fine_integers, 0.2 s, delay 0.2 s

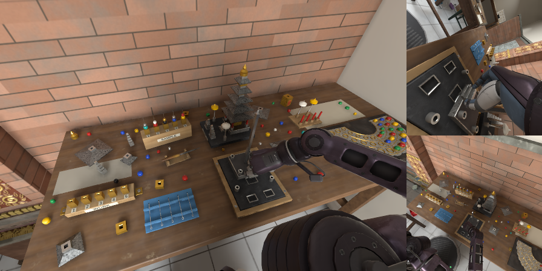R 274 -367 863, 40 -14 -91, 34 94 0, 15, tips 13 21 105, 12 58 105, 5 38 52, -9 35 47, -18 35 42. Base. Head -37 45. Camera 113 -53 1336, 56 -43 -71, -61 -79 0
27396,-36745,86255,4729,26697,-979,1469,1259,2087,10469,1213,5845,10495,524,3785,5236,-879,3527,4674,-1844,3512,4236,0,0,0,-6529,7830

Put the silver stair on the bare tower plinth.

27329,-36906,84569,4744,26704,-1031,32,1355,3376,10172,1383,4683,10219,523,3736,5305,-850,3501,4693,-1809,3514,4226,-13,0,-3,-6522,7832
